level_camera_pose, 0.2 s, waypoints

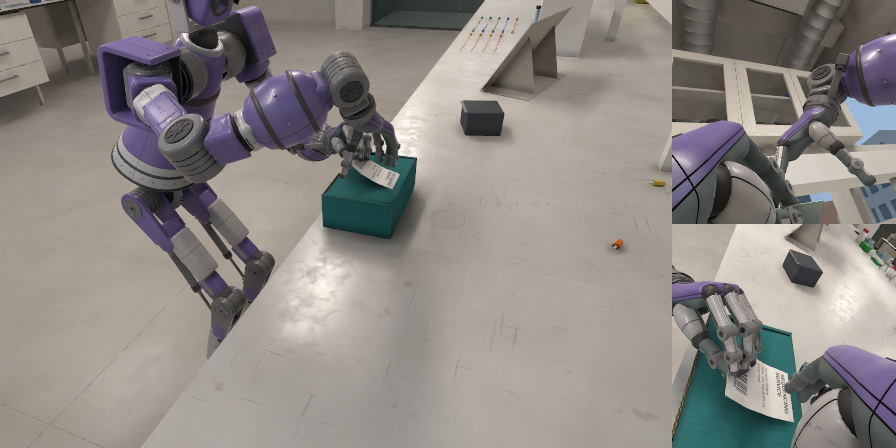R 49 425 860, -12 99 0, 70 8 71, 96, tips 16 -12 123, 21 106 124, 4 107 125, -12 107 121. L 35 449 951, 30 29 -91, -30 93 20, 0, tips 19 -42 124, 21 -54 125, 5 -49 124, -12 -48 120. Base. Camera 1479, -1 55 83, 100 2 0
R512606465488599500570508571096t500500500i500500500m500500500r500500500 L509612488530529409470593520000t500500500i500500500m500500500r500500500 B500500500

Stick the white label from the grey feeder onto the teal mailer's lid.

R513611469488599500570508571096t499500500 L508613488529531409467592521000t501487495i499508497m500504498r500501500
